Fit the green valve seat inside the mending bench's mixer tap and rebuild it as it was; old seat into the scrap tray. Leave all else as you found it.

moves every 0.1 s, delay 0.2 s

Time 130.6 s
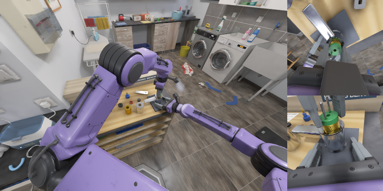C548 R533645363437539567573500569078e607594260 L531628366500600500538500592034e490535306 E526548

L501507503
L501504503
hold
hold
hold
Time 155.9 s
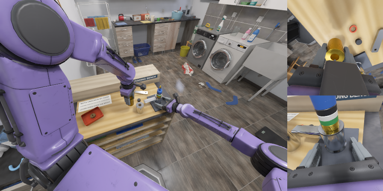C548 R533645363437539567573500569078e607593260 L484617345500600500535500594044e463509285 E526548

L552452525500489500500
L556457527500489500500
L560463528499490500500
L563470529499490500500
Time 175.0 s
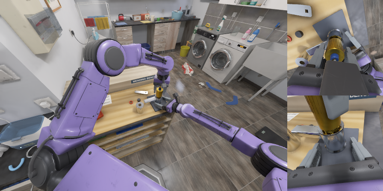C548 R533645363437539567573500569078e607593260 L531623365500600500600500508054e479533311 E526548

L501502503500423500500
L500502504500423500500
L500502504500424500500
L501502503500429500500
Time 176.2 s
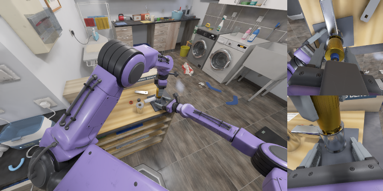C548 R533645363437539567573500569078e607593260 L531623365500600500499500600054e490533302 E526548

L500503503499566500500
L500503503499574500500
L500503503499576500500
L500503503499575500500e478502518
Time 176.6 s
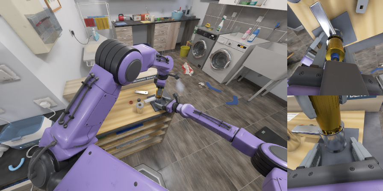C548 R533645363437539567573500569078e607593260 L531623365500600500544500590044e486532305 E526548

L500503504499562500500
L501503504499547500500
L501503504499534501500
L501503504499528501500
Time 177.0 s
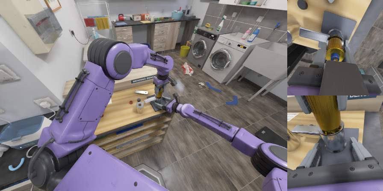C548 R533645363437539567573500569078e607593260 L531623365500600500595500530044e480533310 E526548

L501503504499526501500
L501503504499528501500
R501518500 L501503504499541501500
L501503504499556501500
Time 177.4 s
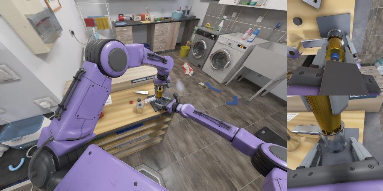C548 R533645363437539567573500569078e607593260 L531623365500600500600500503044e478533312 E526548

L501503504499568501500e481509516
L501503504499574501500e479511517
L501503504499577501500e479514518
L501503503499577501500
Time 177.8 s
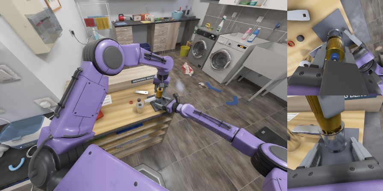C548 R533645363437539567573500569078e608594260 L531624365501600500585500448044e473536316 E526548

L501503503500577501500
L501503503500575500500
L501503503500562500500
L502503503500547500500
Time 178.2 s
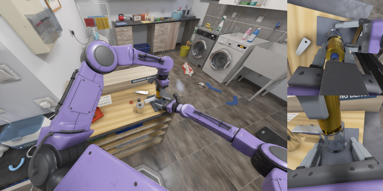C548 R533645363437539567573500569078e608594259 L531624365500600500519500402044e467540321 E526548

R500517500 L502503503500535500500
L502503503500529500500
L502503503500526500500
L502503503500528500500e494509506
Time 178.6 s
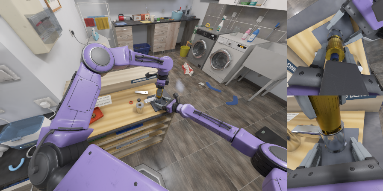C548 R533645363437539567573500569078e608594260 L531624365500600500467500406044e464542323 E526548

L502503503500540500500
L502503503500556500500
L502503502499568500500
L502503502499574500500e489520510
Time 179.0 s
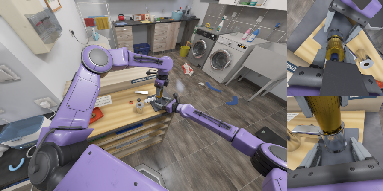C548 R533645363437539567573500569078e607593260 L531624365500600500436500423044e462545325 E526548

L502503502499576500500
L501503502499577500500
L501503502499578500500
L501503502499576500500e492520508
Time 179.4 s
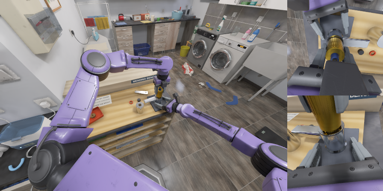C548 R533645363437539567573500569078e608593259 L531624365500600500400500491044e459551328 E526548

L501503502499565500500
L501503502499552500500
L501503502499536500500
L501503502499524500500
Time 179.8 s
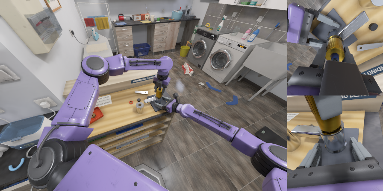C548 R533645363437539567573500569078e607594259 L531624365500600500422500563044e456557330 E526548

L501503502499517500500
L501503502499513500500
L501503502499512500500
L501503502499513500500
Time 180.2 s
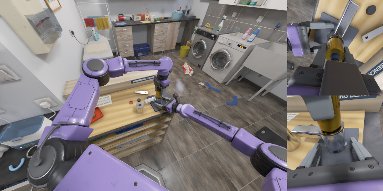C548 R533645363437539567573500569078e607594260 L531624365500600500443500582044e456558330 E526548

L501503502499519500500
L501503502499526500500e498509502
L501503502499532500500
L501503502499533500500
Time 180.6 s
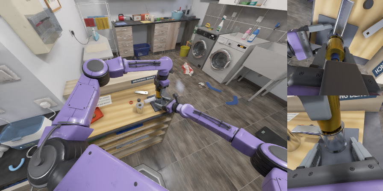C548 R533645363437539567573500569078e607594260 L531624365500600500458500591044e456559331 E526548

L501503502499525500500
hold
hold
hold
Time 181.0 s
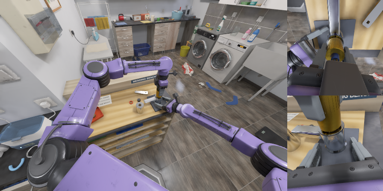C548 R533645363437539567573500569078e607593260 L531624365500600500489500599044e455561331 E526548

hold
hold
L501503503499478500510
L501503503499456501509e503491497
